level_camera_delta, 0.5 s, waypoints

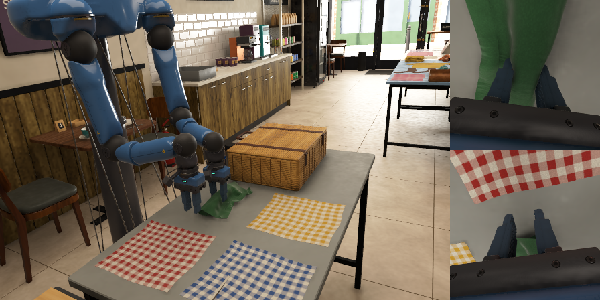R -153 570 1021, 0 100 0, -87 0 50, 29. L -70 624 1189, 1 100 0, -87 1 49, 34. Base. Camera 1451, -3 34 94, 100 7 0

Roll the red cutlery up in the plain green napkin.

R500500500 L491493505500500500492 B500500500
